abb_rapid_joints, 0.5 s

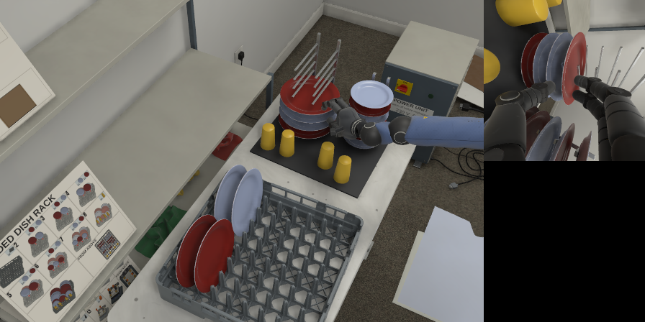R joints 66 67 -87 96 -7 -45 100, 973 -591 928, 86 -27 -44, 42 -13 90, 32, tips 0 -28 176, 15 27 178, -15 27 178. Torso joints 720. Base. Camera 168 545 2219, 50 -43 -75, -67 -74 -1
MoveAbsJ [66.1,66.6,-86.6,96.0,-7.5,-45.3,100.1], vmax, fine, tool0;
g_MoveTo 32.0;
Set_thumb [0.0,-27.8,176.3];
Set_index [15.2,26.7,177.8];
Set_middle [-15.2,26.6,178.3];
Set_torso [719.7];
Set_base [0.0,0.0,0.0];

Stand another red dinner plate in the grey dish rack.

MoveAbsJ [65.7,64.3,-86.2,91.6,-7.0,-43.2,99.3], vmax, fine, tool0;
g_MoveTo 16.7;
Set_thumb [0.0,-20.5,176.2];
Set_index [15.2,19.6,177.8];
Set_middle [-15.2,16.4,177.8];
